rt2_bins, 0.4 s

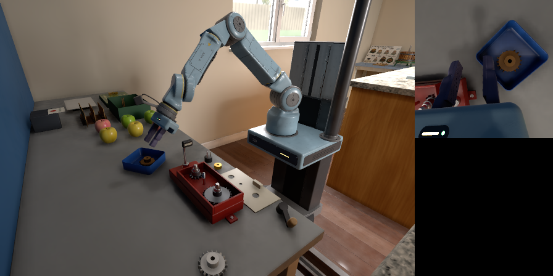R 736 24 916, 67 3 -74, 4 -100 0, 32. Camera 934 658 1214, -50 -76 -42, -83 55 -1

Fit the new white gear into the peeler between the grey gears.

0 128 199 146 128 128 137 141
